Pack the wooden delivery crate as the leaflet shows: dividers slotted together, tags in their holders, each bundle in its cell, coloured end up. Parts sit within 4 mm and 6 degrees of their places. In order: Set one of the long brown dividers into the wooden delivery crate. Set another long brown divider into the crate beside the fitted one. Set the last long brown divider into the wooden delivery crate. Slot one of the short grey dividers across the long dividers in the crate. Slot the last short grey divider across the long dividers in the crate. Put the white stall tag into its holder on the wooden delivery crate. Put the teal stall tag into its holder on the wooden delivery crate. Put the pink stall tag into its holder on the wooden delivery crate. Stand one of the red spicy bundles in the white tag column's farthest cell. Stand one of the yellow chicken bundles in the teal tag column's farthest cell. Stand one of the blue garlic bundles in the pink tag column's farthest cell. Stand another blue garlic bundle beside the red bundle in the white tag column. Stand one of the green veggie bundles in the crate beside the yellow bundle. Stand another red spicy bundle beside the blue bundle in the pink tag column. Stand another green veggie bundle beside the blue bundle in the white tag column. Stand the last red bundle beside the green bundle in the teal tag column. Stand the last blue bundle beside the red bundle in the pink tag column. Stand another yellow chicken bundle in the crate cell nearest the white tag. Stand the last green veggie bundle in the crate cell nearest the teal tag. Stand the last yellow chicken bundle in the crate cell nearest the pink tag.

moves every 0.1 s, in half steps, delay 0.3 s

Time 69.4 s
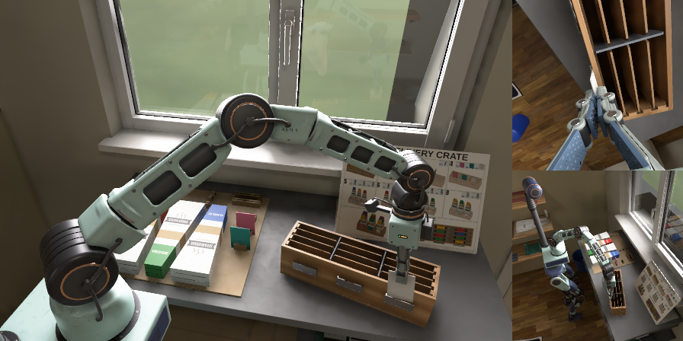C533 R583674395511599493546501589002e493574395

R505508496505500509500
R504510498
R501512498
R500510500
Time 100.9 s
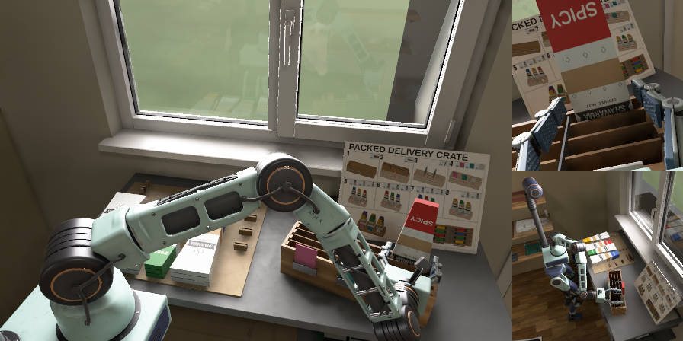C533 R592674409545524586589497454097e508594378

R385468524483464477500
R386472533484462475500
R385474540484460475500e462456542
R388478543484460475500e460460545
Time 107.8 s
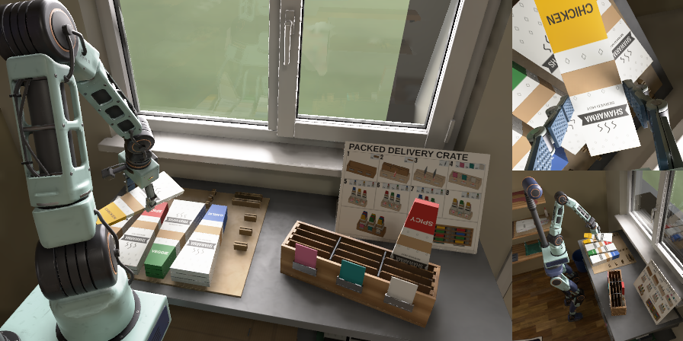C533 R417668469477590537430458558074e417536393

R597466469507538531500
R596466468507540531500
R596466468507540531500
R596466468507540531500
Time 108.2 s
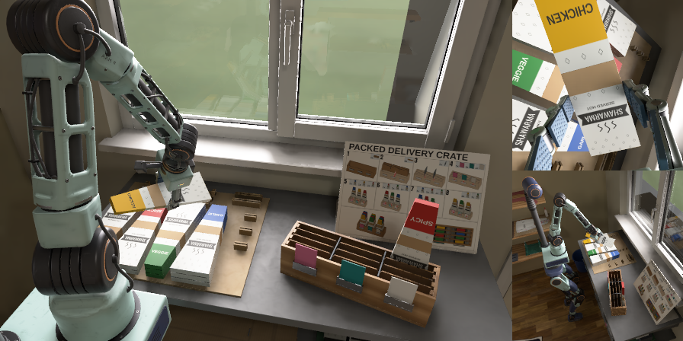C533 R439660462468581548462442572074e427533387

R597468466507540531500
R597468464508542529500
R595470465508540529500
R595470465509540527500e538514517
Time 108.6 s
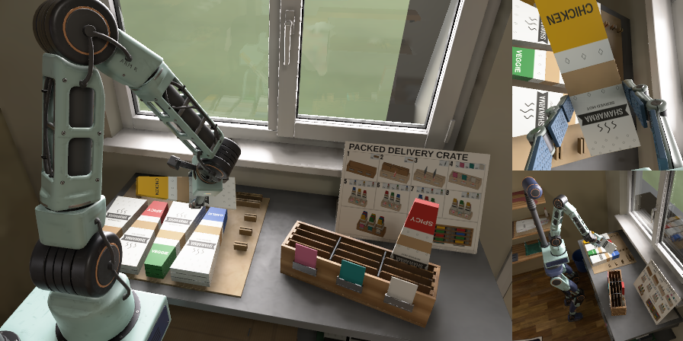C533 R460652455467570563499433574074e435533386

R595472465511542529500
R594474464511542529500
R598474462512542530500
R598478462512542530500
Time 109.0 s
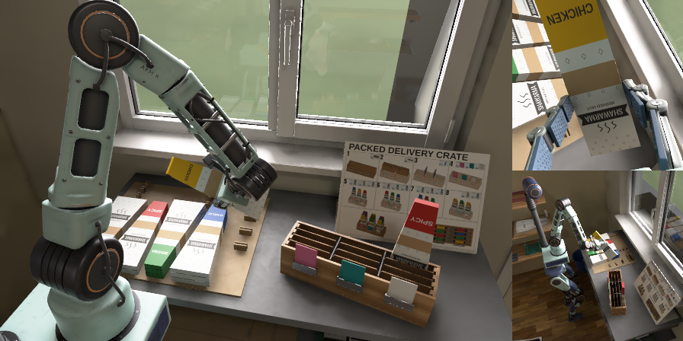C533 R481645446474559577536432564074e444536388

R598478462514542528500
R597480464512542527500
R599482463514542528500
R598486462515540527500
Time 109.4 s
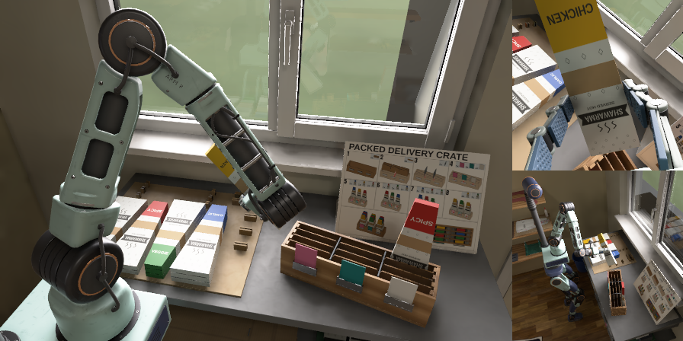C533 R502639437488547588568440541074e455540389

R601490462516542528500e544526499
R602492463516542528500e541526499
R603496466516542528500e540524498
R604502467517542531500
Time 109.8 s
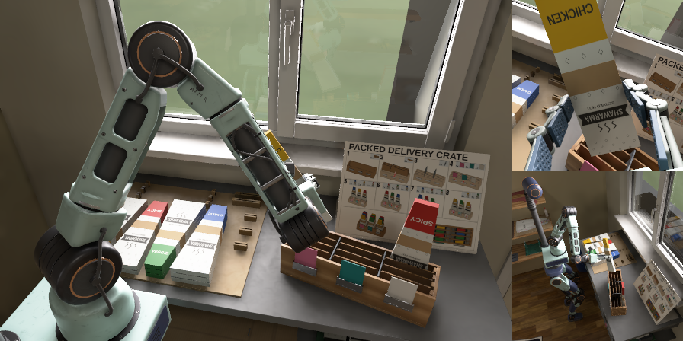C533 R523636429507537593588454512074e465544388

R600508472517542531500
R593520484516540528500
R586530496515536527500
R561536512509524517500
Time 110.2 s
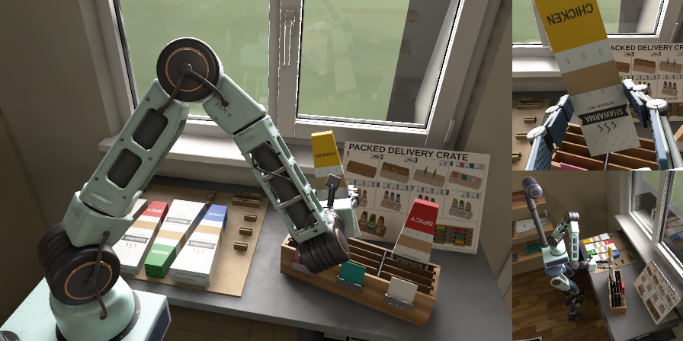C533 R546635421528529591595476479074e475550388

R531532522504512508500
R509520517
hold
hold
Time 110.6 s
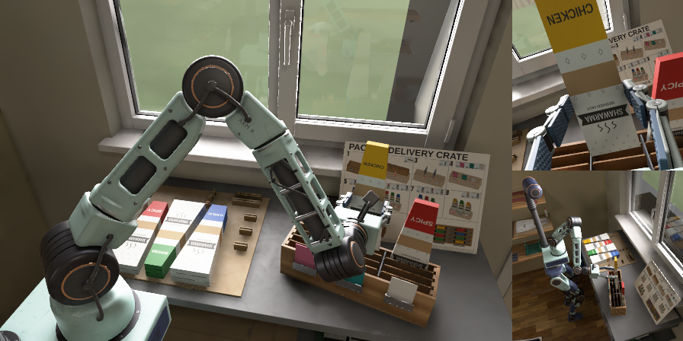C533 R564640419544526586589497455074e482557388

R499500502
hold
hold
R509502517501500498500
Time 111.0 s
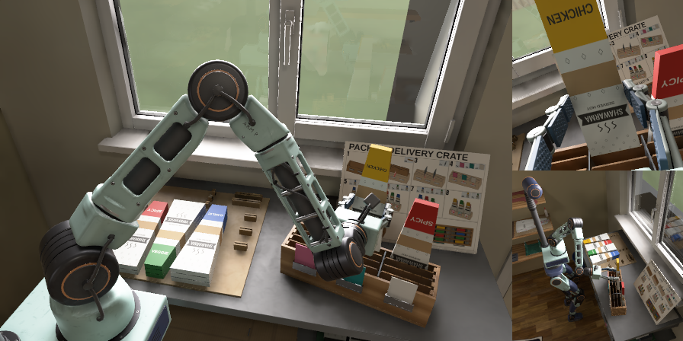C533 R565643421546526585588498453074e483558389

R518510532e505518519
R515524527
R506534512
R500544503
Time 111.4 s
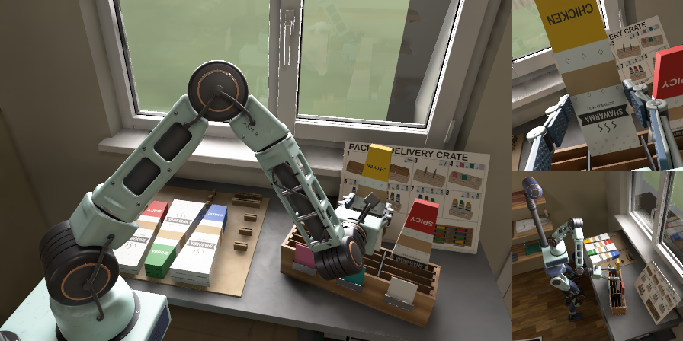C533 R566643423546526585588498453074e483559390

R500554503
R500572500
R500582497
R500580500e536562513
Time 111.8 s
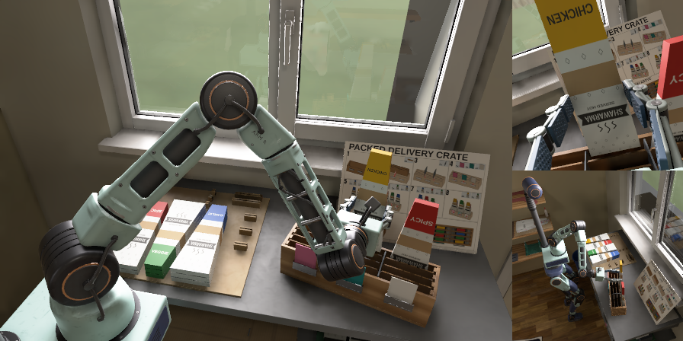C533 R568650427546526585588497453074e487565393

R500568500e529558512
R498550499
R498534499
R499514502
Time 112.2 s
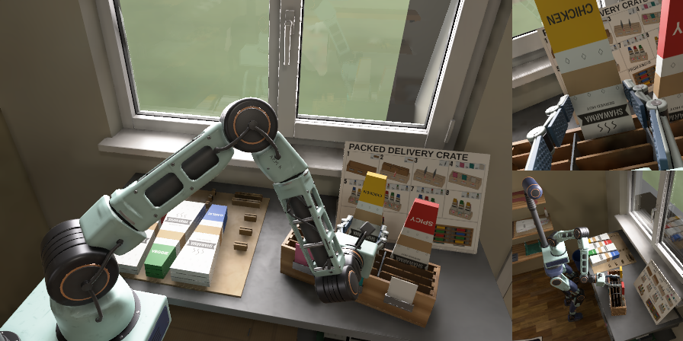C533 R568667427546525585589497454074e495577395

hold
hold
hold
R500500500500500500523
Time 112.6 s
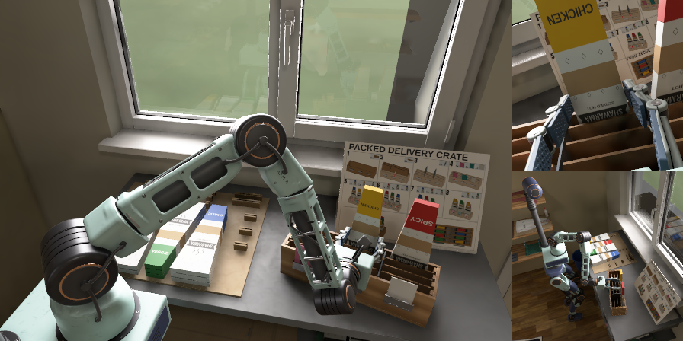C533 R568675427546526585589497454074e498583396

hold
hold
hold
hold
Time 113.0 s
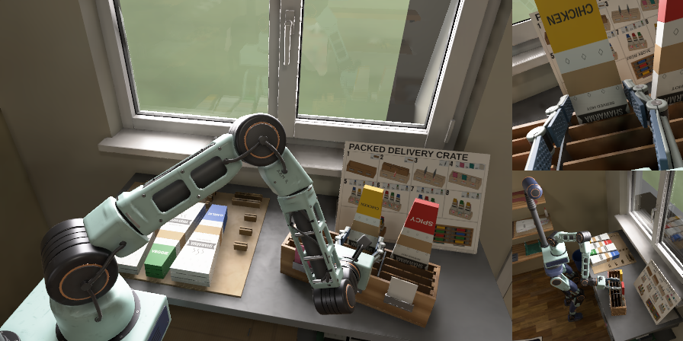C533 R568675427546526585588497454077e498583396

hold
hold
R486492476
R467484454495500504500
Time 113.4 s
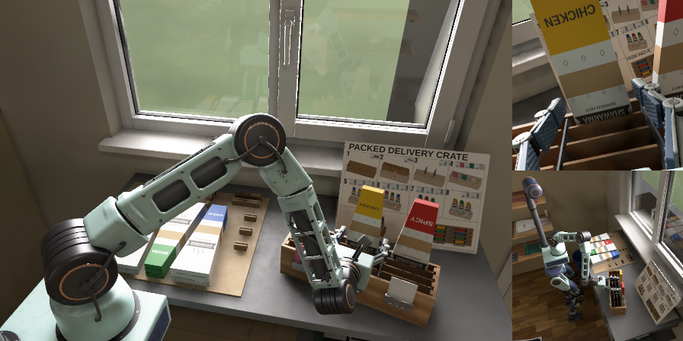C533 R568675427546526585588497454097e498583396

R435476457483498515500
R406472480472496526500e426402521
R390472508466494534500e397392531
R388476524466492534497e384396526
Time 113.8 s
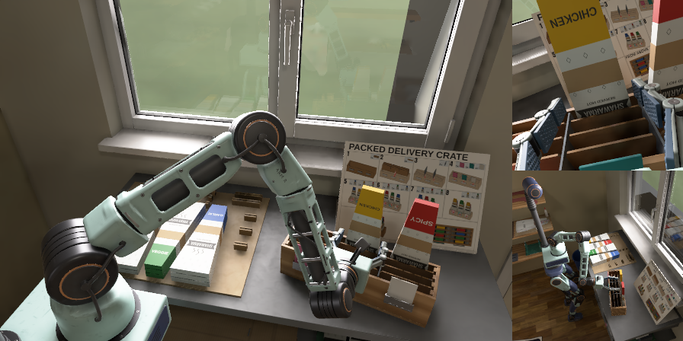C533 R565673422546527585588498453097e497580394

R387480534463490532500
R386482543461488531500
R386486546461488528500
R388490547460486525500e391446494
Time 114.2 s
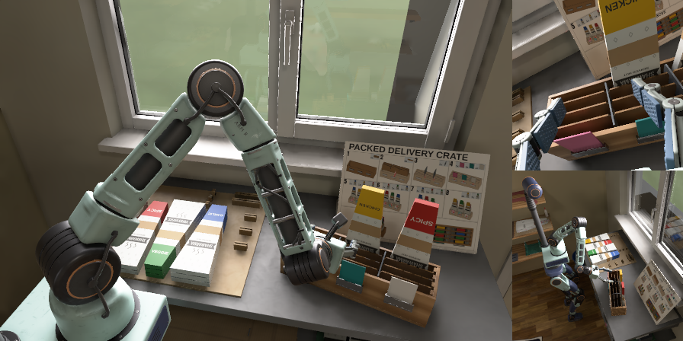C533 R543668422534554577589507455097e477559399

R389492548458484521500e400462498
R391494549458484518500e408476504
R391498549457484517497e412492518
R390502551455482513496e416506536
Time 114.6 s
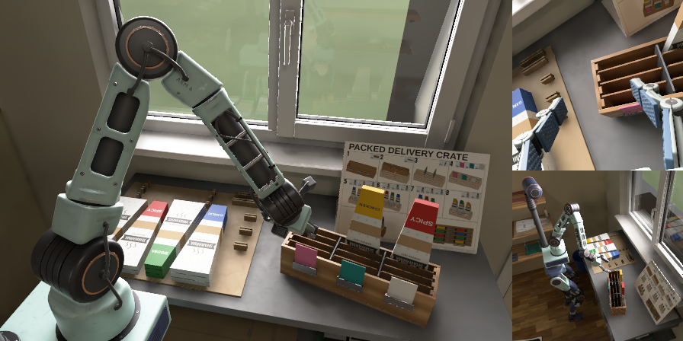C533 R518665432514579560590515459094e452543398

R392508551453482509500e417522552
R394514549454482507500e415536563
R393522546452484503500
R397530544452484500500
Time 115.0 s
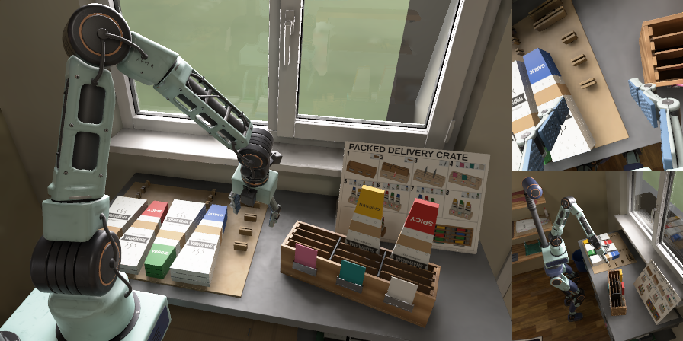C533 R495664443498594533593514466090e433540402

R407546539453486499500
R421560530458488498500
R454562517474494500500
R482552507489498501500
